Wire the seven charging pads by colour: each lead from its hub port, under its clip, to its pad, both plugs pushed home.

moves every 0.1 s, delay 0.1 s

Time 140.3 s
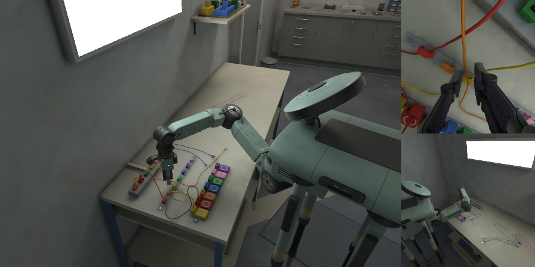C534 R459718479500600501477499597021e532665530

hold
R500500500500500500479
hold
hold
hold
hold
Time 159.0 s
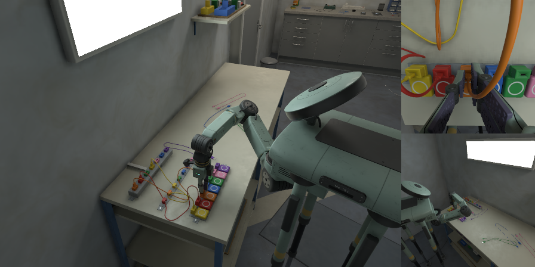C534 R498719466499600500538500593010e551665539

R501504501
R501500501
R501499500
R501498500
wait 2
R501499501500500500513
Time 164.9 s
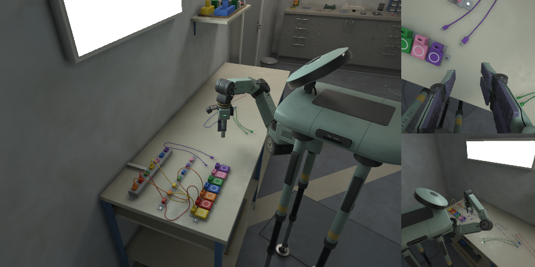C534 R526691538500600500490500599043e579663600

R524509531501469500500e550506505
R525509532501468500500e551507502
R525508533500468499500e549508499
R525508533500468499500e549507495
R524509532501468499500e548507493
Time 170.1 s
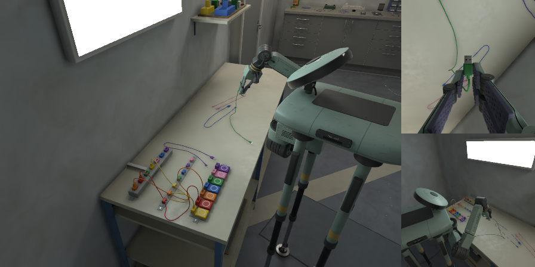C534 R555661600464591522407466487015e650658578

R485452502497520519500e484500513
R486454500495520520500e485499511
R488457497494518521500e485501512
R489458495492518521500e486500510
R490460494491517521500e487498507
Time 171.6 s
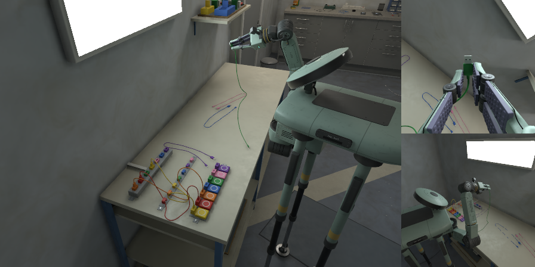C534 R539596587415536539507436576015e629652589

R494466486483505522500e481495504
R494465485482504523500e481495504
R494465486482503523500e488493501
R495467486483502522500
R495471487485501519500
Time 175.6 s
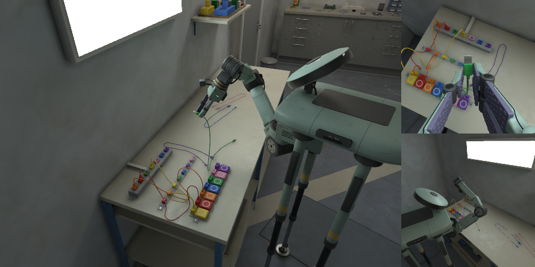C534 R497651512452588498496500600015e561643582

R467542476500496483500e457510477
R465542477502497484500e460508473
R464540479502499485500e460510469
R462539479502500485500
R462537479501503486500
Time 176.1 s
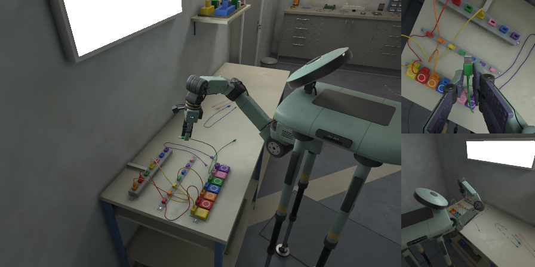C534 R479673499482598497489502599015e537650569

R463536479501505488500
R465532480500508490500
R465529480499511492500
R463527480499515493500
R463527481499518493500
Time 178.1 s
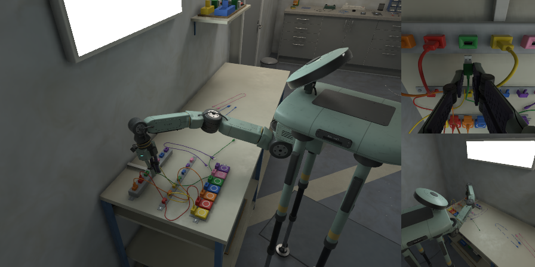C534 R442715490520598491538500592015e509673533

hold
hold
hold
hold
hold
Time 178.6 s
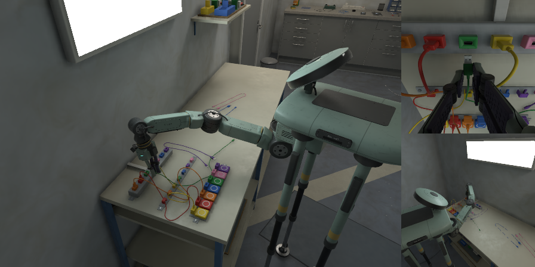C534 R442715490520598491538500592015e509673533

hold
hold
hold
hold
hold
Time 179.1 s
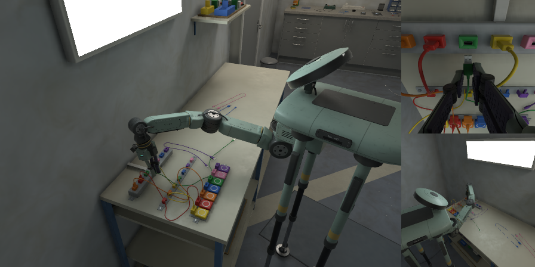C534 R442715490520598491538500592015e509673533

hold
hold
hold
R500501500
R498506501
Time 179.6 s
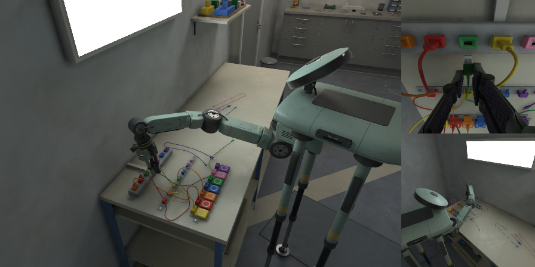C534 R442715490520598491538500592015e509673533

R496511502
R494509502
R494503502
R496498502501500501500
R497496502501500502500
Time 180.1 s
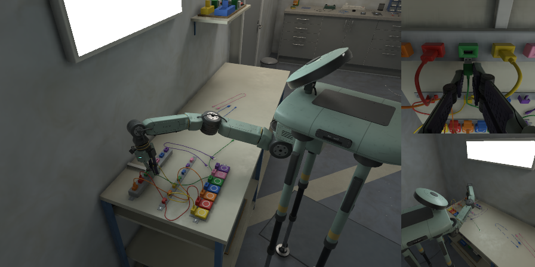C534 R439718490521597491538500592015e508675532

R496493502502500504500
R495491502502500506500
R494490503503500507500
R494491504503500508500
R493493504503500507500
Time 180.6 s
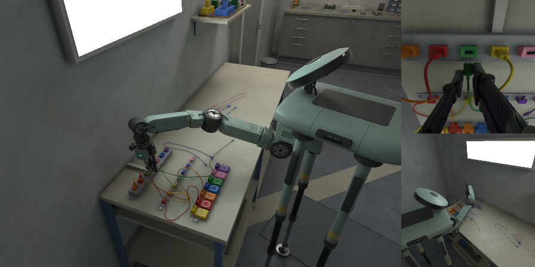C534 R438714491511599496538500593016e510671534

R492493504503500507500
R492494504503500508500
R492496504503500507500
R495498502502500504500
R498498501501500502490
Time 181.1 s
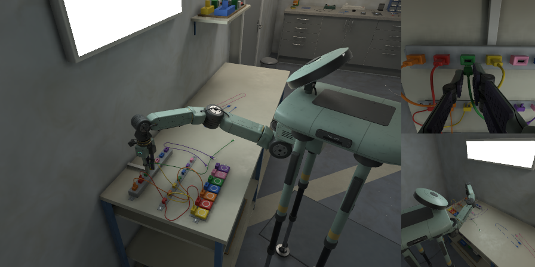C534 R434712493501600500538500593016e511669536

R501495500
R501492500499500501500
R497495501495500505500
R493501504492500509500
R494503504495500508500e508498523
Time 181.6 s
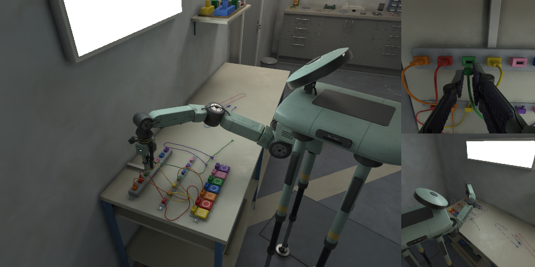C534 R433710493495600496538505592015e512667539

R497503501499500505500
R499503499
R499504501
R500503501
hold
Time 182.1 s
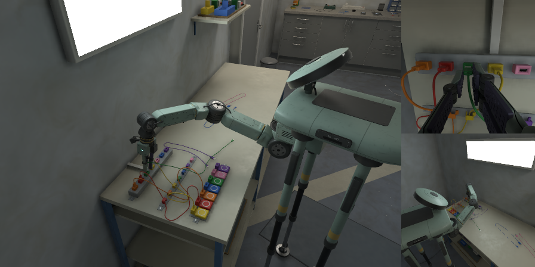C534 R432711494488599494537510592014e514667545

hold
R501501500500500500500
R502501500
R503501500
R503501501
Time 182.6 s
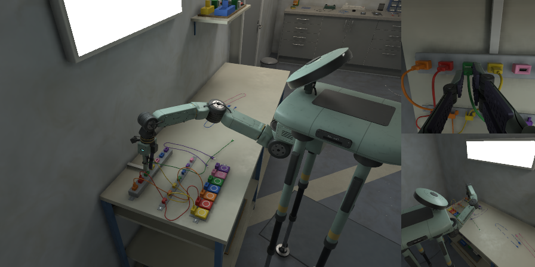C534 R432711494488599494537510592014e515667546

R502501502501500498500
R502501503501500497500
R500501502502500494500
R498501502504500491500
R497503500505500492500
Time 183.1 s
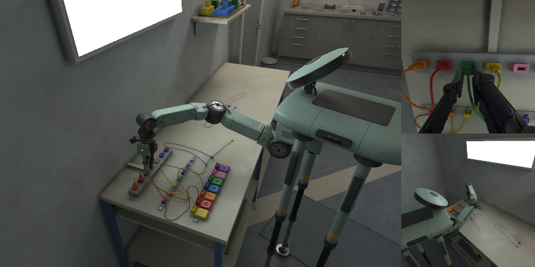C534 R433712494493600495537507593015e514667544

R497504499505500495500
R498503500
R499502501501501499500
hold
hold
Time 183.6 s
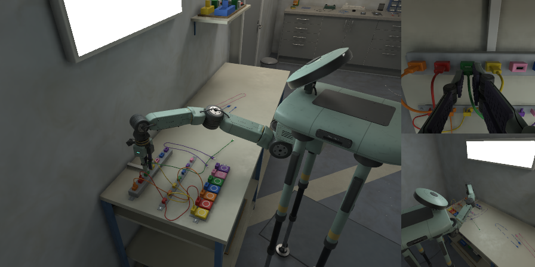C534 R432712494500600500538500593014e511668534

R500505501
R500509501
R500512501
R500513501
R500511501
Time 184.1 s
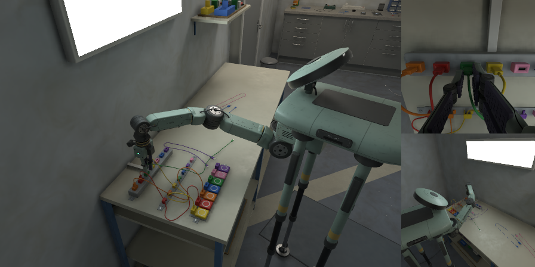C534 R432714494499600500538500592015e511669535

R500510501
hold
hold
R500507501
R500504501
R500501501
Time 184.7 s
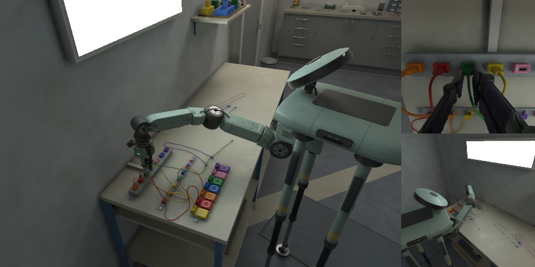C534 R432714494499600500538500592014e511669535

R500498501
hold
R500497501500500500500
hold
hold
R500499501500500500512
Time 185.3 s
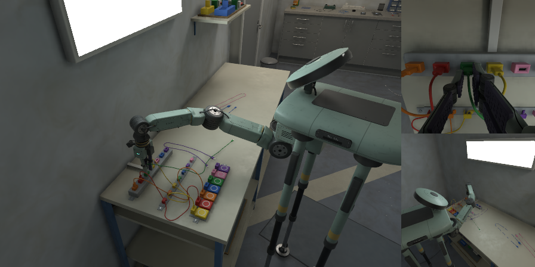C534 R432714494500600500538500593014e511669535

R500498501
R500491501
R500482499
R502473498
R505468498
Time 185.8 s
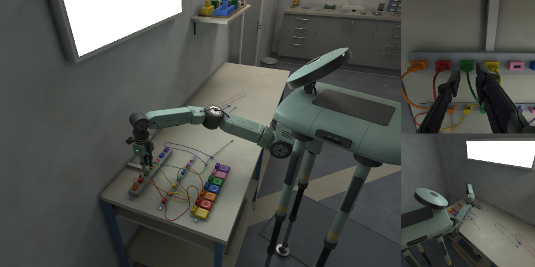C534 R432709494500600500538500592027e511668533

R510468496
R514471494
R514479494
R512488495
R507495497
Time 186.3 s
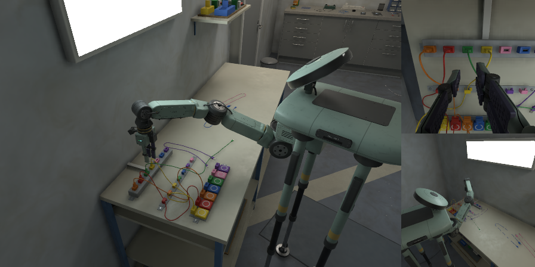C534 R438694492500600500538500592027e514660532

hold
R500500500500500500500
hold
R501501500500499500500
R509503502500494500500
R518505505500487500500
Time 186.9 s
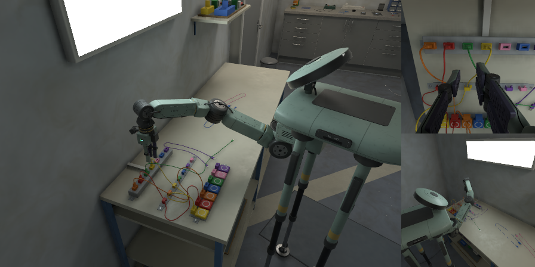C534 R439694491500600500536500593027e514659533

R529507508500479500500
R537509509500473500500
R540513509500471499500
R538516509500470499494
R535522508500470499500
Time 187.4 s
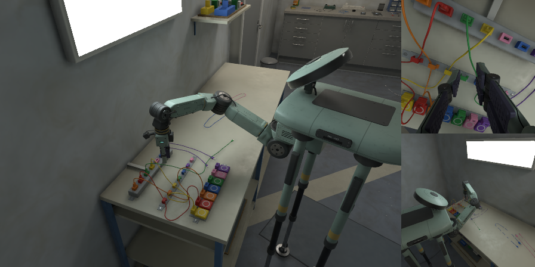C534 R457699495499600501494499600027e521658552

R530526507500471499500
R521524505500477499500
R513519503500484499500
R507511502500491499500
hold
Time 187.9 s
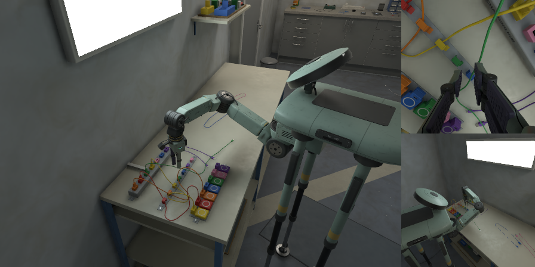C534 R469710498499600501453499588021e526664566

hold
hold
R495498506499493500500
R491497512499486500500
R490503513500485499500
R492510511500488499500
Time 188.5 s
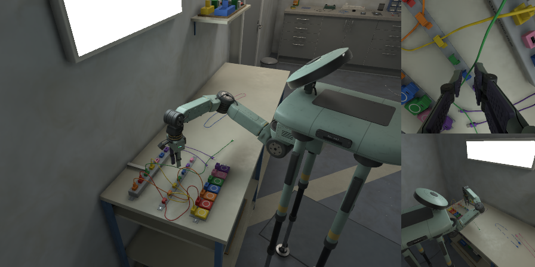C534 R467710501499600500444500583021e526666568

R495516506500493500500
R498518503
R500517500
R500515500
R500509500
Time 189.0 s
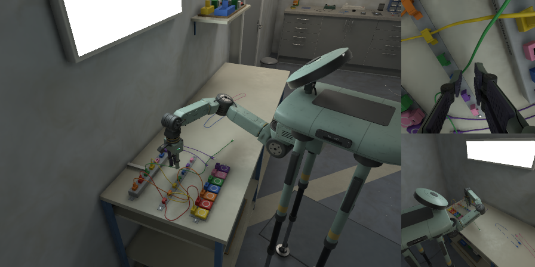C534 R465718504500600500434500576021e525671569

hold
hold
R501500500500500500479
R500500500
hold
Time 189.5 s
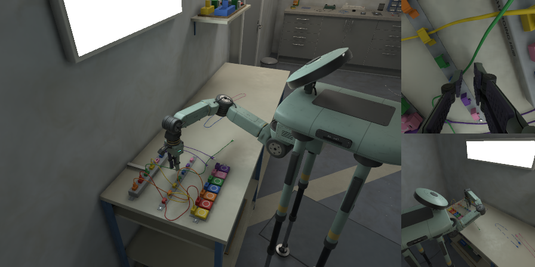C534 R465720504500600500435500576016e525672570

hold
hold
hold
hold
hold
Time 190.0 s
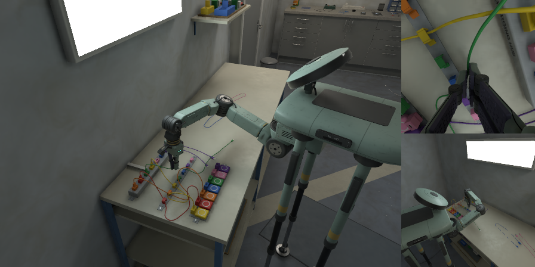C534 R465720504500600500435500576002e525672570

hold
hold
R500496498500510500500
R499492496500520500500
R499490495500526500500
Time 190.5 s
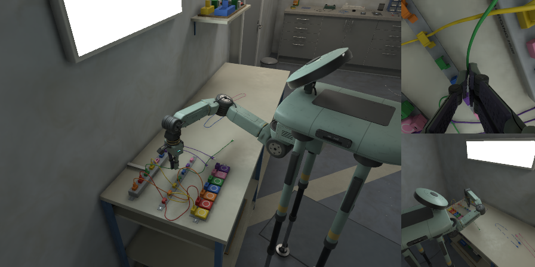C534 R465719503500600500442500582002e525671569

R500491495500529500500
R503493494500530500500
R505494493500530500500
R507496493500530500500
R508499493500530500500
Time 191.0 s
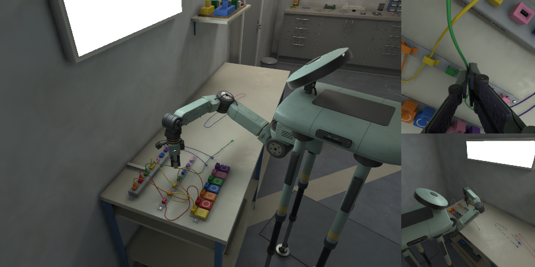C534 R466715500500600500492500600002e526665567

R507501494500530500500
R503503497500528500500e499503501
R495508503500519500500e493518503
R487515507499509499500
R488519505
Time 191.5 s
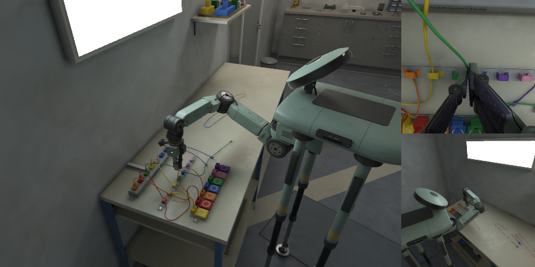C534 R467717499500600500537500593002e526665567

R494519502500502500500
R496514495501506501500
R495508490500511501500
R494503487500513500500
R494499487500514500500
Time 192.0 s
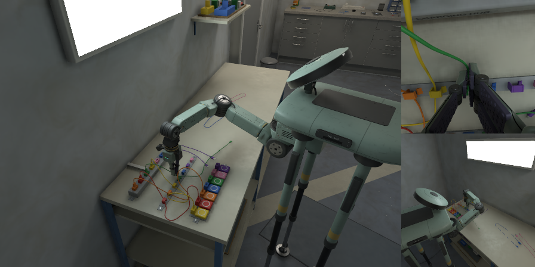C534 R463724497500600500548500588002e523669565

R495496490500512500500
R497493493500508500500
R497492496500505500500
R498492496500504501516
R499495497500503500500
